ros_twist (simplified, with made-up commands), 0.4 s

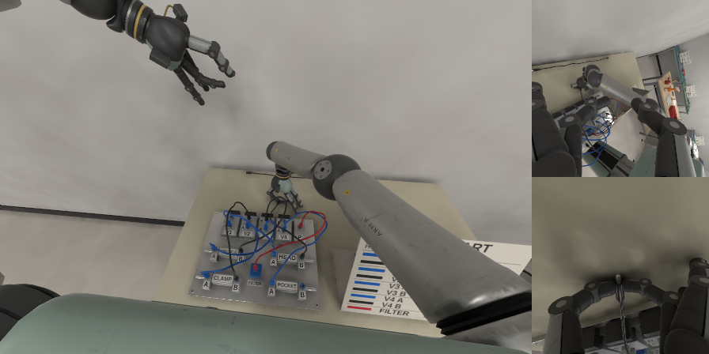R 582 -9 852, -26 1 -96, -33 -94 8, 6, tips 0 -14 128, 23 96 135, 0 9 130, -23 92 138. L 561 154 1394, 21 -76 -61, -38 -64 67, 30, tips 0 25 145, 23 -103 129, 0 -23 147, -23 -103 129. Base. Head 6 49. Camera 133 11 1554, 65 6 -76, 10 -99 0

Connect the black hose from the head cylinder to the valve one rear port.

right_twist: {linear: {x: 0.000, y: -0.002, z: 0.095}, angular: {x: 0.00, y: 0.00, z: -0.01}}
right_gripper: {position: 0.000}
right_thumb: {thumb_x: 0.000, thumb_y: -0.011, thumb_z: 0.007}
right_index: {index_x: 0.000, index_y: -0.017, index_z: 0.009}
right_middle: {middle_x: 0.000, middle_y: 0.015, middle_z: 0.013}
right_ring: {ring_x: 0.000, ring_y: -0.023, ring_z: 0.013}
left_twist: {linear: {x: 0.000, y: 0.000, z: 0.000}, angular: {x: 0.00, y: 0.00, z: 0.00}}
left_gripper: {position: 0.030}
left_thumb: {thumb_x: 0.000, thumb_y: 0.000, thumb_z: 0.000}
left_index: {index_x: 0.000, index_y: 0.000, index_z: 0.000}
left_middle: {middle_x: 0.000, middle_y: 0.000, middle_z: 0.000}
left_ring: {ring_x: 0.000, ring_y: 0.000, ring_z: 0.000}
cmd_vel: {linear: {x: 0.000, y: 0.000}, angular: {z: 0.000}}
head: {pan: 0.00, tilt: 0.00}
